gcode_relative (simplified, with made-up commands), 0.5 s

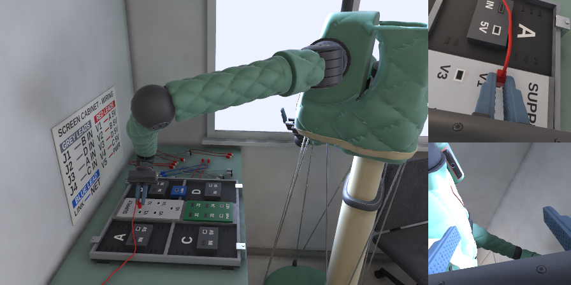R 245 -188 1178, 20 47 86, 98 -15 -14, 110. L 623 533 952, -30 62 -73, 90 44 0, 11. Base. Camera -108 1272 1664, 44 -80 -41, -88 -48 1

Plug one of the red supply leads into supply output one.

T1 G91 G1 X-1.1 Y0.7 Z0.3
T2 G91 G1 X-0.7 Y5.8 Z-14.5 A-7.5 B-3.9 C-0.4 S0.0
M100 (base) 0.1 -0.1 0.0
